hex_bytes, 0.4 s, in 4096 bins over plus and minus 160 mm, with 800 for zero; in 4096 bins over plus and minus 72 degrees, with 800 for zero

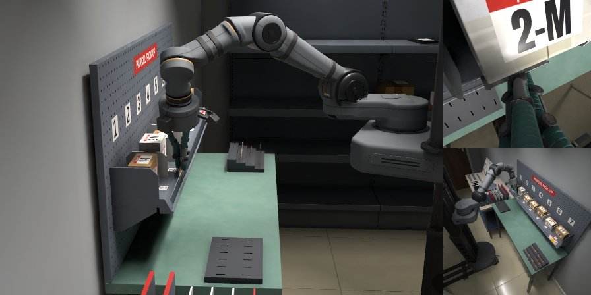R -107 488 1486, 0 94 35, -44 -31 84, 4. Camera 706, 0 29 96, 100 1 0

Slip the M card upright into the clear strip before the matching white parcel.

8078127D28058007FAC4B
